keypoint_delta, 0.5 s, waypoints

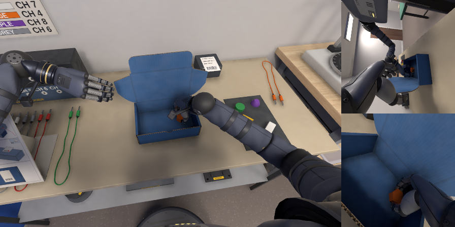R 46 597 418, 0 100 0, -42 0 91, 34, tips 15 21 124, 24 70 125, 7 70 125, -10 42 59, -22 40 54. L -235 417 392, 54 69 48, -76 15 63, 65, tips 15 -7 124, 21 -87 126, 4 -87 126, -13 -87 122, -28 -89 109. Camera 616, 0 81 59, 100 0 0

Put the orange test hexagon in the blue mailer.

R500500501502499495498499503t500498500i500503500m500502500r500500500l500500500 L500500500497501503503499497t500500500i500500500m500500500r500500500l500500500
